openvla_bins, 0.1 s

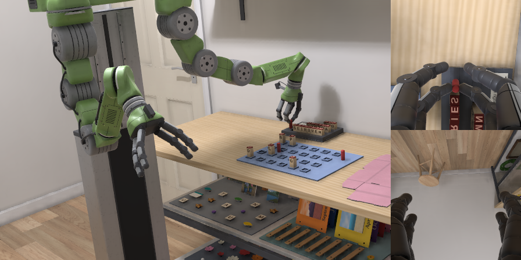R -69 72 1331, 51 79 -34, 77 -25 58, 126, tips 18 -74 147, 18 74 147, -18 74 147, -18 -74 147. L 394 -51 2324, -10 87 48, 73 -26 63, 21, tips 18 19 146, 18 -19 147, -18 -12 145, -18 13 145. Base. Camera 1518, -10 -95 -28

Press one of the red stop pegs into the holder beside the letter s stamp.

128 128 128 128 128 128 255 128 128 128 128 128 128 128 128 128 128 128 128 130 129 125 128 128 128 43 128 128 128 128 128 128 128 128 128 128 128 128 128 128 128
